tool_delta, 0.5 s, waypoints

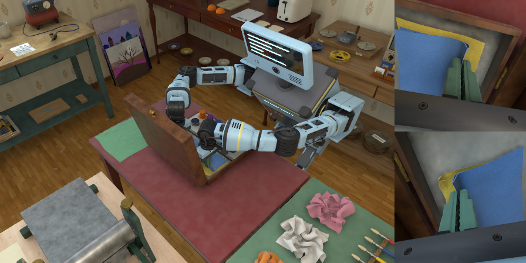R -128 1076 1105, 0 100 -1, 74 1 67, 2. L 3 1078 967, -1 100 2, -73 1 -68, 2. Base. Camera 1126, -3 67 74, 100 4 0

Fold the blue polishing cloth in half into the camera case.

R500488511499500501500 L501513511499501500499 B500500500
